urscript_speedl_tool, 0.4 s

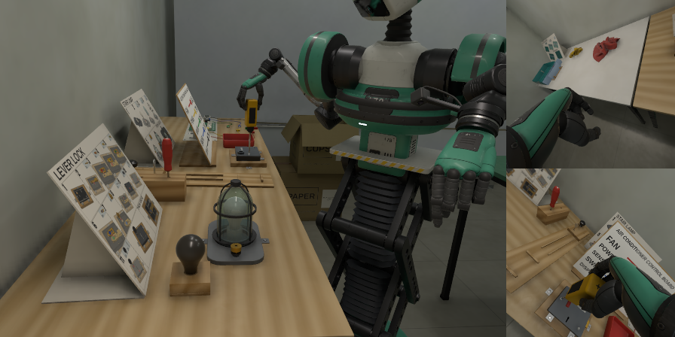R 1 244 1559, 1 100 0, -96 1 -28, 36, tips 15 20 125, 21 71 125, 4 71 125, -12 66 121, -28 67 109. L 310 247 566, 1 100 0, 62 0 79, 15, tips 15 -26 125, 15 -68 126, 6 -43 74, -10 -40 66, -21 -39 59. Base. Camera 488, 1 31 95, 100 -4 0

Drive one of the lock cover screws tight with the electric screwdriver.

speedl(in_tool([0.001, -0.001, 0.024, 0.00, 0.00, 0.00]), a=5) # right
rq_move(199) # right
set_thumb([0.000, 0.000, 0.000]) # right
set_index([0.000, 0.000, 0.000]) # right
set_middle([0.000, 0.000, 0.000]) # right
set_ring([0.000, 0.000, 0.000]) # right
set_little([0.000, 0.000, 0.000]) # right
speedl(in_tool([0.000, 0.000, 0.000, 0.00, 0.00, 0.00]), a=5) # left
rq_move(214) # left
set_thumb([0.000, 0.000, 0.000]) # left
set_index([0.000, 0.000, 0.000]) # left
set_middle([0.000, 0.000, 0.000]) # left
set_ring([0.000, 0.000, 0.000]) # left
set_little([0.000, 0.000, 0.000]) # left
set_base([0.000, 0.000, 0.000])
